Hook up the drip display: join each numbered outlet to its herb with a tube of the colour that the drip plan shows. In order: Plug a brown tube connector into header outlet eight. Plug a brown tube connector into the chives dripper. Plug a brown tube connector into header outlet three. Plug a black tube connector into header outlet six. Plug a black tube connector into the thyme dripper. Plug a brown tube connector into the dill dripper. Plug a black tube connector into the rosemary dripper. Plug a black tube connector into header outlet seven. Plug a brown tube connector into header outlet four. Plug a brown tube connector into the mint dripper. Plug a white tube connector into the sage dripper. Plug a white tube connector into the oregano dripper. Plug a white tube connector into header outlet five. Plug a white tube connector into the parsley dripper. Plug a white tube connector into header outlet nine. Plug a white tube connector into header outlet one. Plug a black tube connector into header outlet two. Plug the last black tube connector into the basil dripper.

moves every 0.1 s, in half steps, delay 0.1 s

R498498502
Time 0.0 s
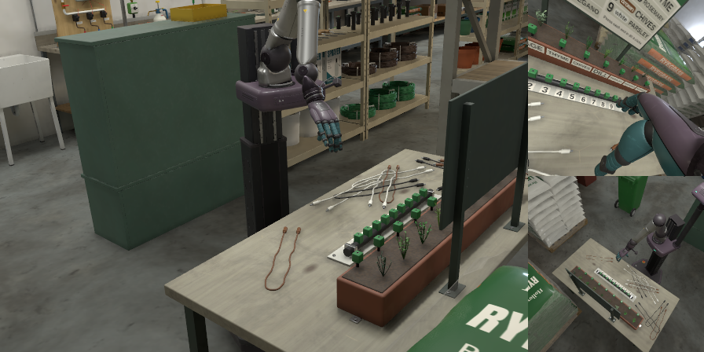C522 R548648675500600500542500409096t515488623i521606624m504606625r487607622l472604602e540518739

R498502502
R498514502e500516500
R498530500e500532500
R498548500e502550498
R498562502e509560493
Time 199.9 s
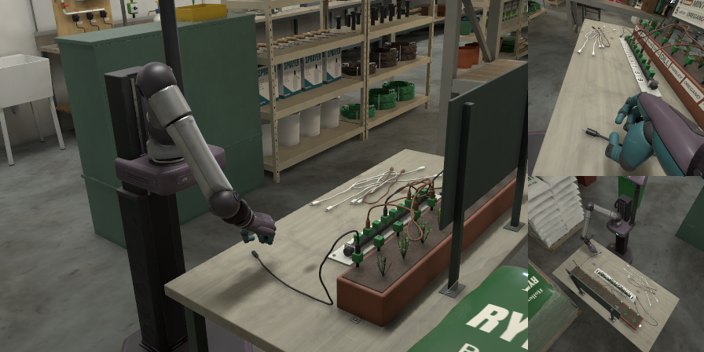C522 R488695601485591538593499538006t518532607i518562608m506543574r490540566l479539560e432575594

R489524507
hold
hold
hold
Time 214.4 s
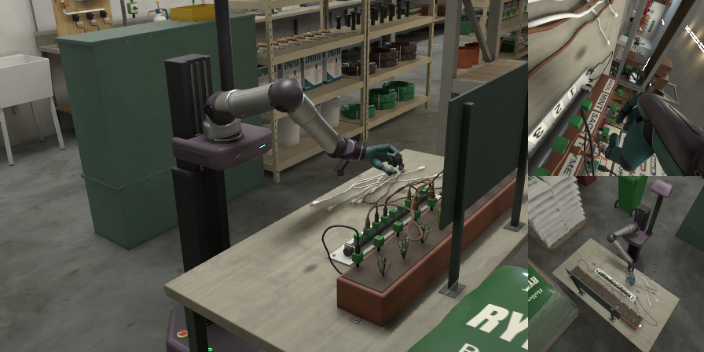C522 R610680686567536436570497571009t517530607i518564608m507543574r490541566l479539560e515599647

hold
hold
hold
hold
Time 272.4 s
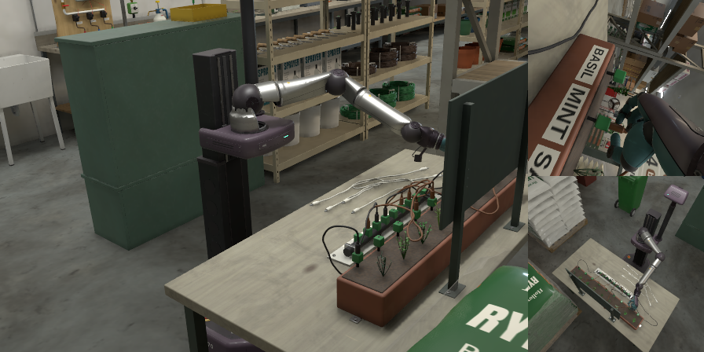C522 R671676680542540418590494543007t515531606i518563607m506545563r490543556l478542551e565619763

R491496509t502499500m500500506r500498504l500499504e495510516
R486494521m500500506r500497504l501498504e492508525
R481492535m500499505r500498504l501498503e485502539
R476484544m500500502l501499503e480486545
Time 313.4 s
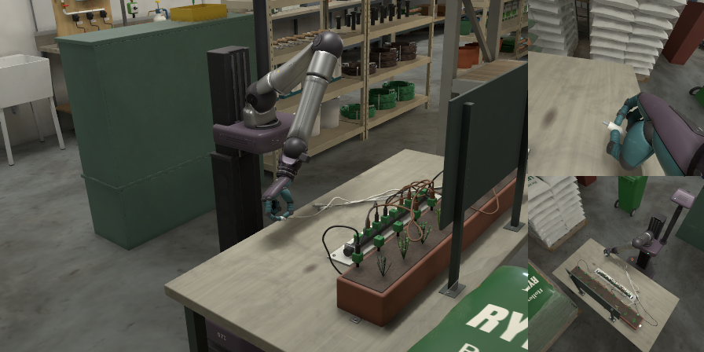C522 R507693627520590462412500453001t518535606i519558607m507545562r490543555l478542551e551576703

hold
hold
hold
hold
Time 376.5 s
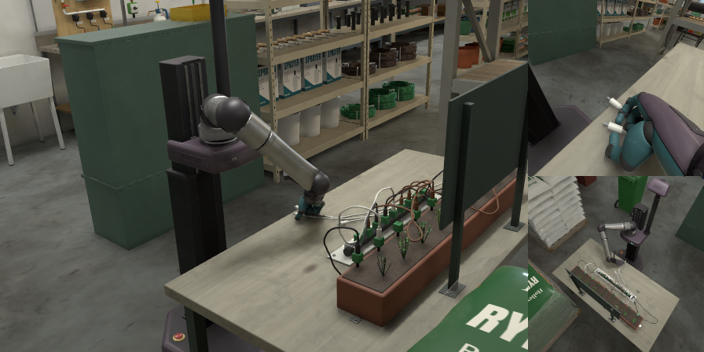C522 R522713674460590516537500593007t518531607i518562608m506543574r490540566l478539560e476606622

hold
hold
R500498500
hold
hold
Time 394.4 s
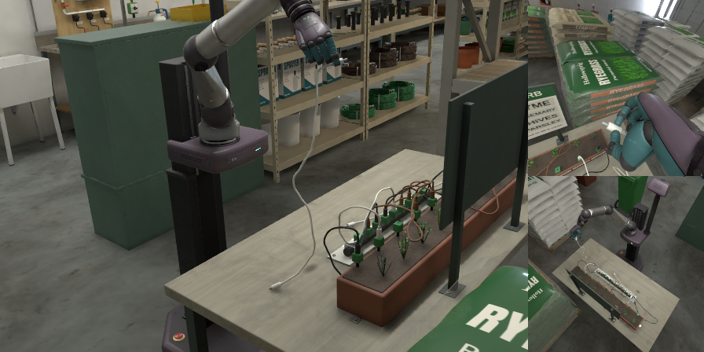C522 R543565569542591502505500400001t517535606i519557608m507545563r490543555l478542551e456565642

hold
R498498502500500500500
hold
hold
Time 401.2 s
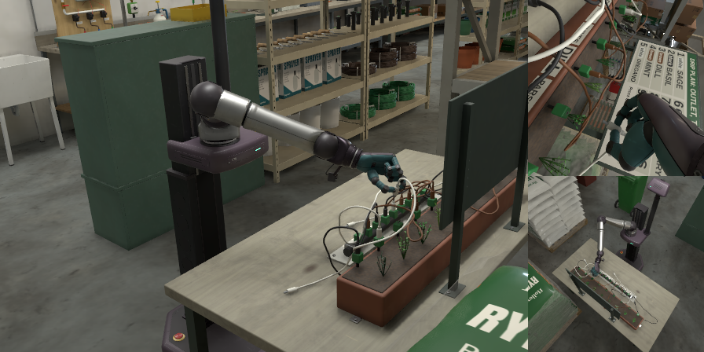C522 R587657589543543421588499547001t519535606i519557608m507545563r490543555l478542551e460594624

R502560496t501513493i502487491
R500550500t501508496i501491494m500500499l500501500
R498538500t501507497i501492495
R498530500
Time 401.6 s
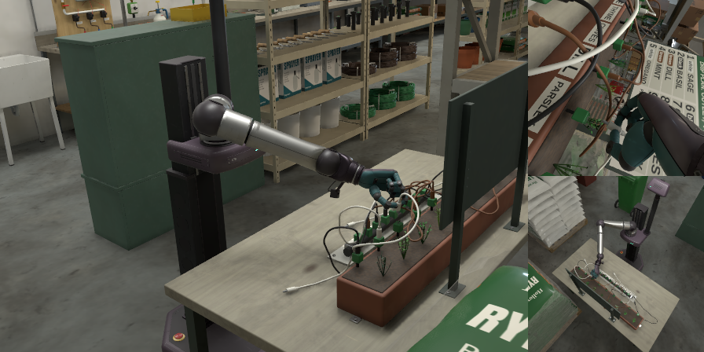C522 R588667588543541420588500547001t519535606i519557608m507545562r490543555l478542550e461606620

R498520502m500500501
hold
hold
hold
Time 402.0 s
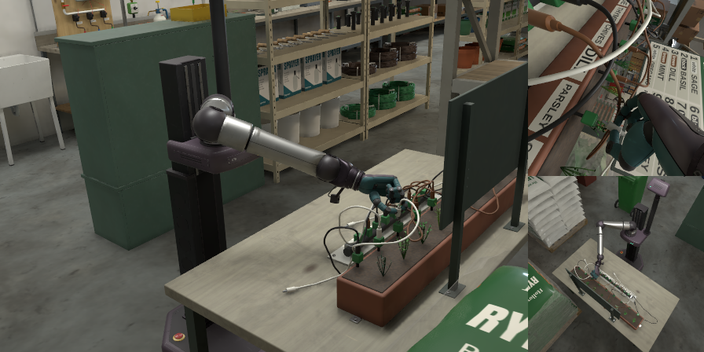C522 R588670588543541420588500547001t519535606i519557608m507545563r490543555l478542550e461611619

hold
R500502502486498497500
R500506502473498492500e487554493
R500510502463498489500t499509496
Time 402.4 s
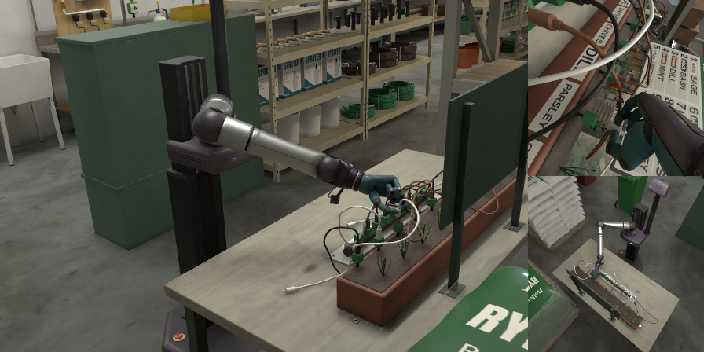C522 R588671588544536418588501548001t519535606i519557608m506545563r490543555l478542550e460614619

R500508502461498487500
R500506502471498490500
R498508502e498528498
R498508502
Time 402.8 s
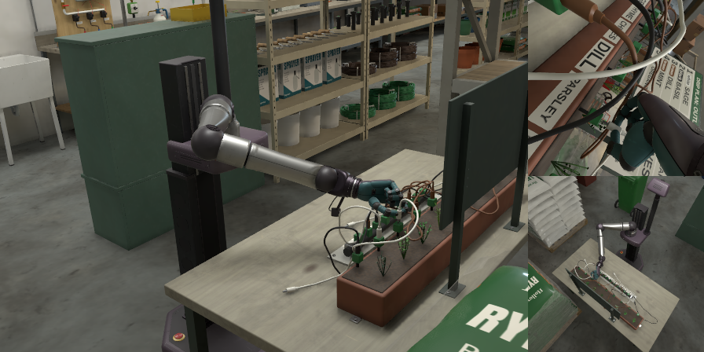C522 R588671588546519414588505548001t518535606i519557608m506545563r490543555l478542550e458624618

R500508502
R498512502
R498510500
hold
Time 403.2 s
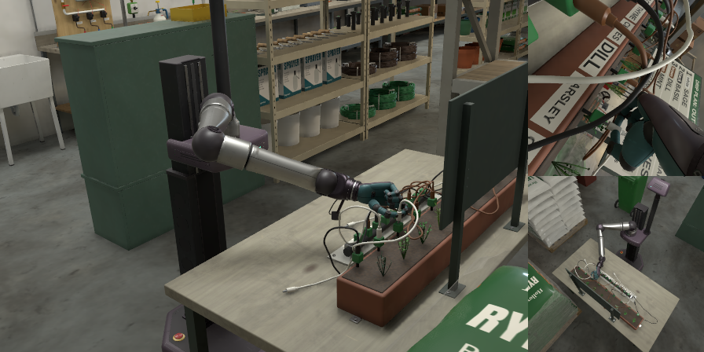C522 R588673588547518413588505548001t517535606i519557608m506545563r490543555l478542550e459625618

Rt502510495i502489494
Rt502512494i502487493
Rt502514493i502486492
Rt502515491i502484490
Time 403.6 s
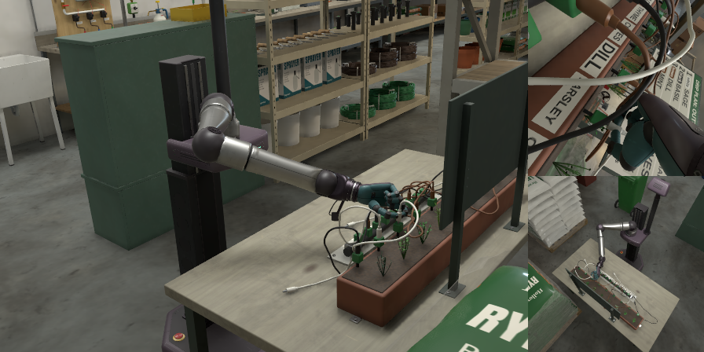C522 R588673588547517413587504548000t517536606i521558609m506545563r490543555l478542550e459625618

Rt502517490i500482488
Rt503518489i501481487
hold
hold
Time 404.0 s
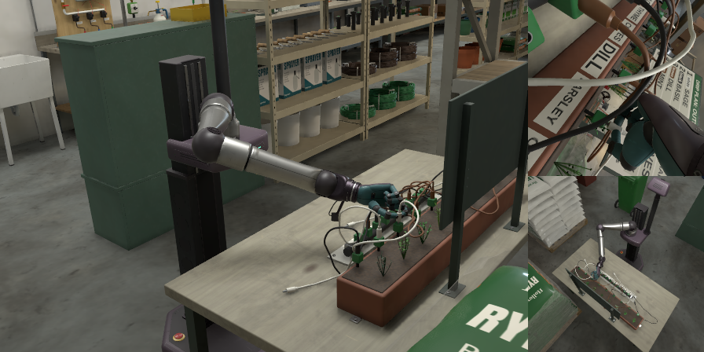C522 R588674588547518413588505548000t517536606i519557609m506545563r490543555l478542550e459625618

R498500500
R496500498
R494504498
R494512498
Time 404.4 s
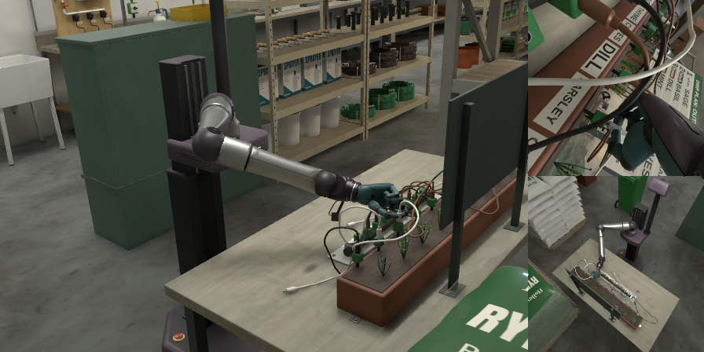C522 R588673588547518413587505548000t517536606i519557609m506545563r490543555l478542550e459625618

R496518498500500498500
R496522500
R494520500
R494518500
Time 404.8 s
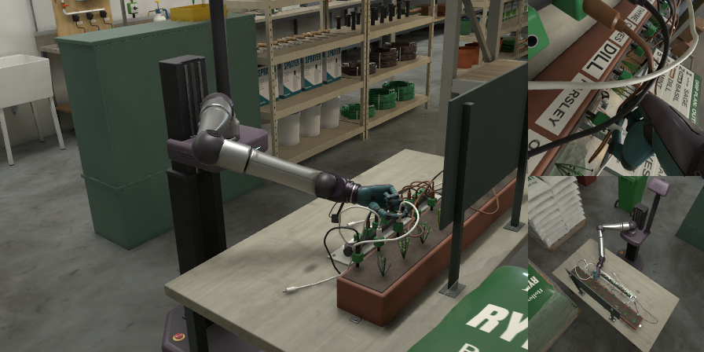C522 R588674588547517413588504548000t516537606i519557609m506545563r490543555l478542550e458627618

R494518500502500500500
R494514501
hold
hold
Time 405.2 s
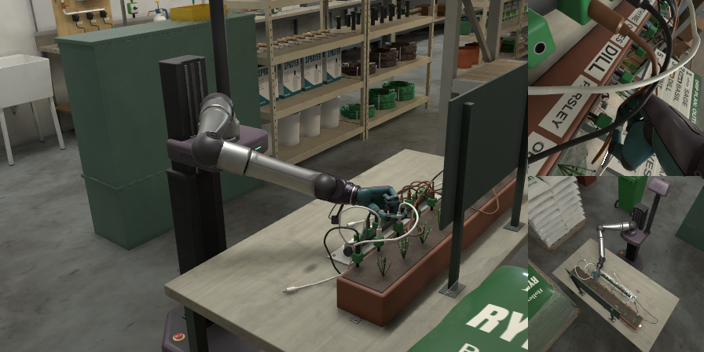C522 R588676588547517413588503548000t516537606i519557609m506545563r490543555l478542550e458629618

hold
R494506501
R494500501l500499500
R494498501t503512493i502487491m500499502r500499502l500499501
Rt502502498i500498496m500498507r500498506l501498505
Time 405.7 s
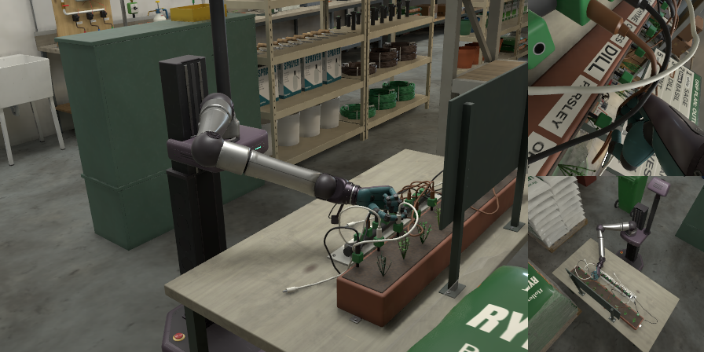C522 R588675588547518414588503548000t516537606i519557609m506545563r490543555l478542551e458629618

R494500501500500500500t501494500i498505498m500500508r500498509l501499506
Rt500493501i497506499m500499509r500498507l501498507
Rt500492502i498506500r500499505
Rt500497501r500500502
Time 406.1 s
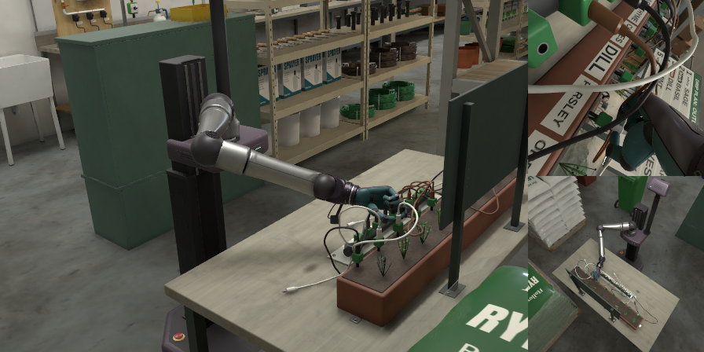C522 R587676588547518413588503548007t517531606i518563607m507544572r490540564l479540558e457628618

Rl500500501
R500498504r500500501
R495498512
R488496523e492496499
R479494536e488490499
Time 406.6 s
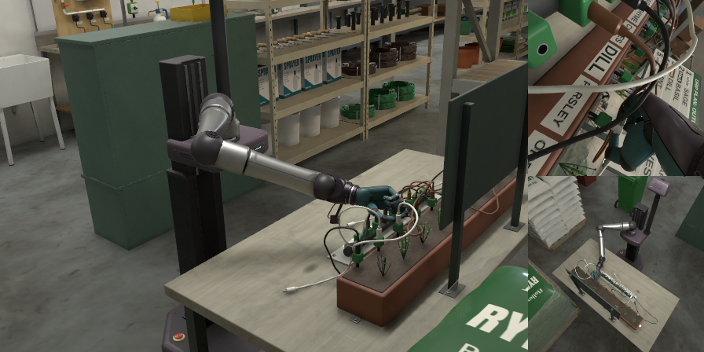C522 R587675588547518414588503548010t517529607i517566608m507543574r490540566l478539559e457628618

R474486546i500499500e484480499
R472464550
R472440550e484438503
R474426544i500499500e484426505
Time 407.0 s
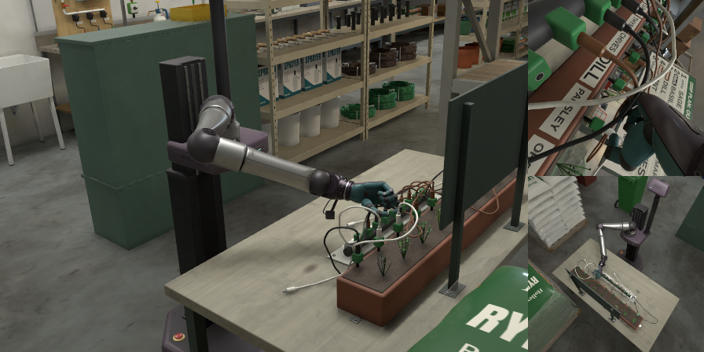C522 R583672596547518414588503548009t517529607i518565608m507543574r490540566l478539559e454622618

R479422536e483426507
R486440523e493440507
Re496470504
hold
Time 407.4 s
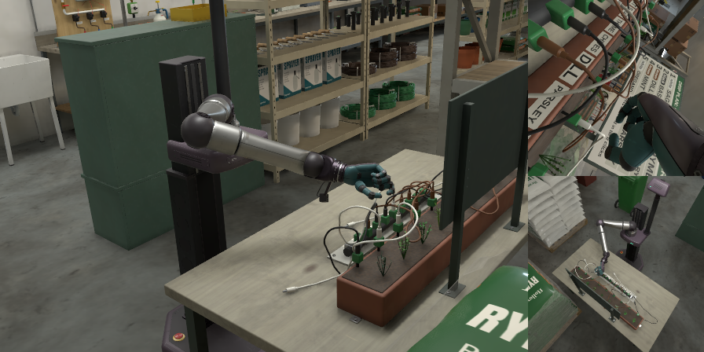C522 R580661601547518414588503548009t517530607i518564608m507543574r490540566l478539559e452612619

hold
hold
hold
R473498514t499489500i499512500
R443498529t497484508i497522512
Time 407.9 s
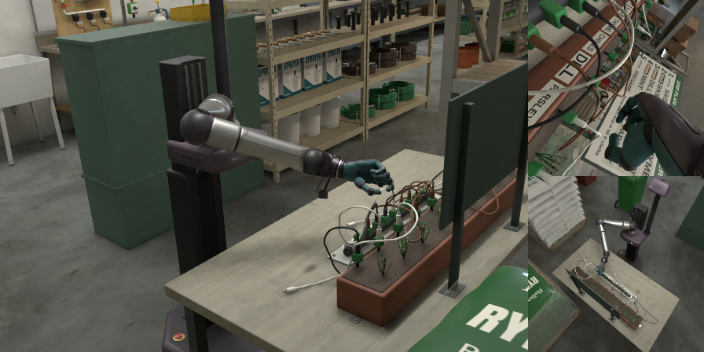C522 R580660601547518414588503548009t517530607i518564608m507543574r490540566l478539559e452612619

R410498545506504502500t498478516i498527518e435470513
R391498551513508507500t501477516e426454520
R394500545525514512500t501484509e436430527
R403502532533518517500t500493502i500503500e449416532
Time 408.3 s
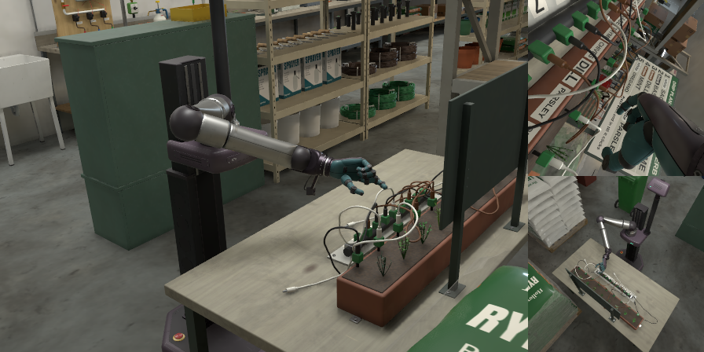C522 R569660607546521413588502547046t516506622i515593625m507543574r490540566l478539559e443608621

R416506515539522517500t498497500i500502500e467404537
R424508500541524517500t499498500e475406540
R431512484543524518500e480410543
R436514473545524516500
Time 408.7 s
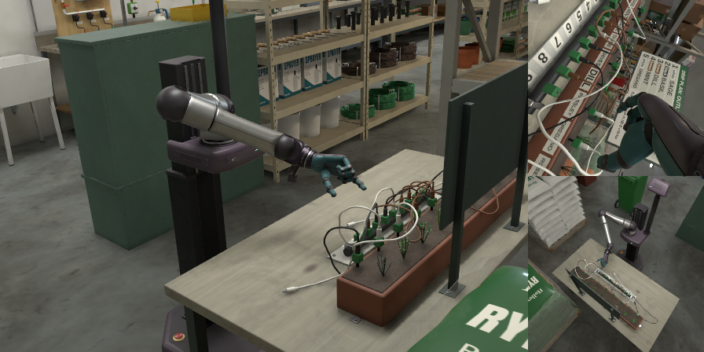C522 R552663610532544416593502536057t515498624i515596625m507543574r490540566l478539559e434591628

R441516461545524516500
R446516453545524514500
R452516448545522512500
R456516444545522510500
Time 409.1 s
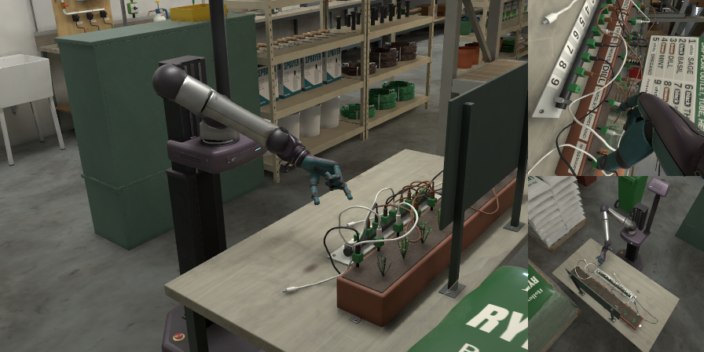C522 R543666605518563425597503526057t516497624i515596626m507543574r490540566l478539559e434580634

R456518444546522508500
R457518442546524506500
R457516442546524504500
R459514440546524502500
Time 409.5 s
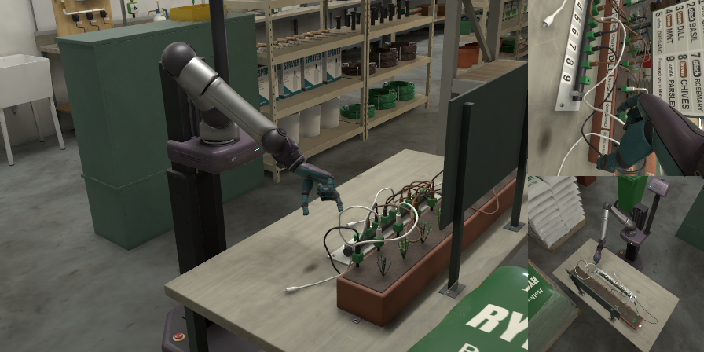C522 R535671597506582442599502514057t516497624i515596626m507543574r490540566l478539559e442567641

R459512440544524502500
R457512440544524502500
R455514442544522500500
R453518442546522500500e562524481
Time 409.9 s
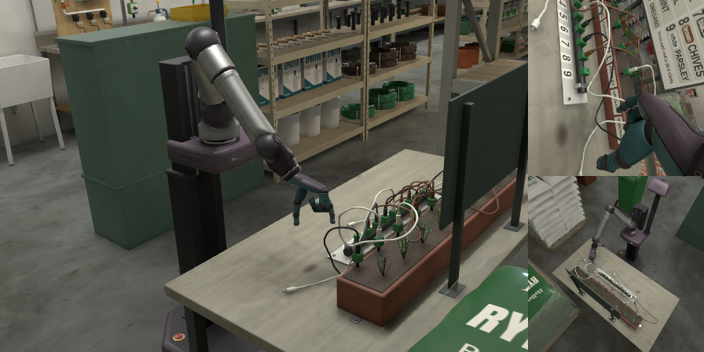C522 R529674588500594465600501501057t516497624i515596626m507543574r490540566l478539559e459560647

R452520444546522498500
R454520444546522498500
R454520444545524496500
R454522444545524494500
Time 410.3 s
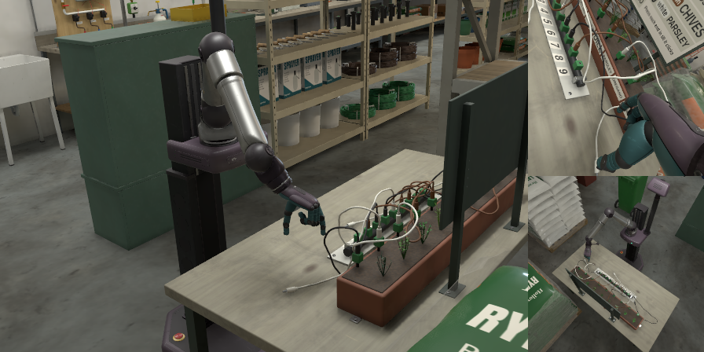C522 R521677579498599490599501489057t516497624i515596626m507543574r490540566l478539559e467565643

R454524444545524492500
R454526446545522490500
R454534448543522488500
R452544452541522487500
